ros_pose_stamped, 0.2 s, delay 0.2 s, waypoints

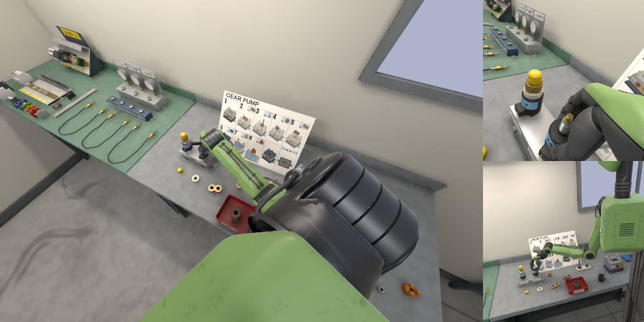R 581 -250 992, 19 24 -95, 79 -61 0, 36, tips 15 21 124, 23 72 125, 6 73 125, -11 43 55. Head -43 58. Camera 101 -48 1658, 39 -36 -84, -68 -73 0
pose: {position: {x: 0.5814, y: -0.2496, z: 0.9923}, orientation: {x: -0.888, y: -0.434, z: -0.138, w: 0.068}}
gripper: {position: 0.0358}
thumb: {thumb_x: 0.0149, thumb_y: 0.0214, thumb_z: 0.1242}
index: {index_x: 0.0229, index_y: 0.0718, index_z: 0.1251}
middle: {middle_x: 0.0059, middle_y: 0.0725, middle_z: 0.1247}
ring: {ring_x: -0.0107, ring_y: 0.0432, ring_z: 0.0553}
head: {pan: -0.750, tilt: 1.006}

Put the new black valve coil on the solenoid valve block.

pose: {position: {x: 0.5808, y: -0.2487, z: 0.9899}, orientation: {x: -0.899, y: -0.381, z: -0.198, w: 0.083}}
gripper: {position: 0.0212}
thumb: {thumb_x: 0.0160, thumb_y: 0.0465, thumb_z: 0.1171}
index: {index_x: 0.0215, index_y: 0.0588, index_z: 0.1220}
middle: {middle_x: 0.0063, middle_y: 0.0602, middle_z: 0.1210}
ring: {ring_x: -0.0108, ring_y: 0.0432, ring_z: 0.0552}
head: {pan: -0.734, tilt: 1.008}
